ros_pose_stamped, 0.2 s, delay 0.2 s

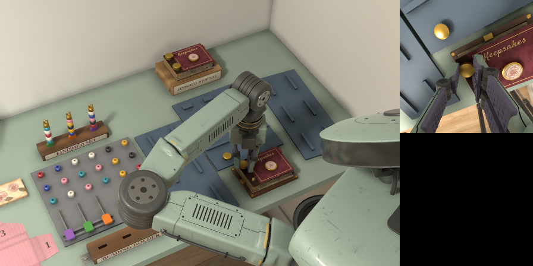R 555 -202 55, 0 0 -100, -75 -66 0, 19. Base. Camera -27 692 1328, 42 -52 -74, -76 -64 2
pose: {position: {x: 0.5551, y: -0.2021, z: 0.0550}, orientation: {x: -0.911, y: 0.412, z: -0.002, w: 0.001}}
gripper: {position: 0.0195}
base: {forward: 0.0000, left: 0.0000, turn_left: 0.000}

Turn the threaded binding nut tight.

pose: {position: {x: 0.5551, y: -0.2021, z: 0.0551}, orientation: {x: -0.652, y: 0.758, z: -0.001, w: 0.001}}
gripper: {position: 0.0090}
base: {forward: -0.0001, left: 0.0002, turn_left: 0.000}
